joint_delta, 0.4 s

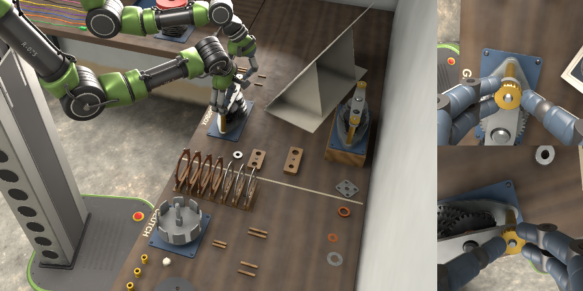R joints -32 16 80 23 -64 142, 523 92 947, 0 -2 -100, -41 -91 2, 11, tips 0 -12 141, 12 14 145, -12 18 147. L joints 6 6 93 11 -62 163, 561 252 942, -3 0 -100, 99 -17 -3, 17, tips 0 18 144, 12 -17 146, -12 -17 146. Torso joints 783. Base. Camera 609 -948 1863, -7 69 -72, 100 9 -1

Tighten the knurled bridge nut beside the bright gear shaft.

R497500497498501506489t500529482i500472485m500468483 L517505495590465347485t500463476i500532483m500529485 B500500500
